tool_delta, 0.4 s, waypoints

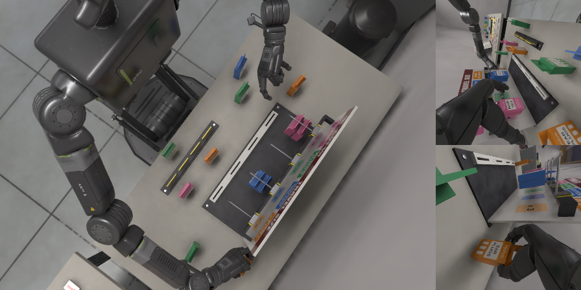R 88 1211 -241, 54 77 -34, 54 0 84, 51, tips 15 14 124, 24 80 126, 6 80 125, -10 42 57, -22 41 51. L 197 1100 351, 53 75 -39, 59 0 81, 96, tips 15 12 123, 24 -106 124, 7 -107 125, -10 -40 65, -21 -39 59. Base. Camera 1302, 0 99 13, 100 0 0

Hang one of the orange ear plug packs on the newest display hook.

R506497442502500502484t501516498i499493499m500491498r500501499l500501500 L500500501500500500500t500499500i500500500m500500499r500500500l500500500 B500500500
